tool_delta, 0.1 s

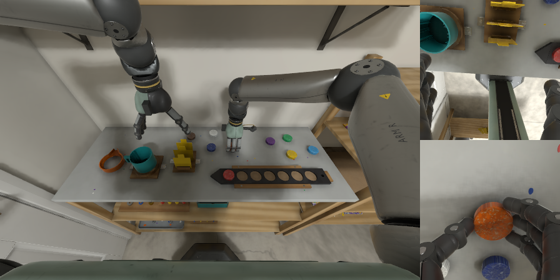R 109 539 461, 0 100 -1, 0 -1 -100, 42, tips 0 -27 144, 23 23 146, 0 33 147, -23 25 146. L -149 312 327, 0 100 0, 100 0 0, 126, tips 0 76 145, 23 -74 147, 0 -74 147, -23 -74 147. Base. Camera 568, 0 74 68, 100 0 0

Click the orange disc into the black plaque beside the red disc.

R504520475500500500485t500506499i500501500m500491499r500498500 L500500500 B500500500
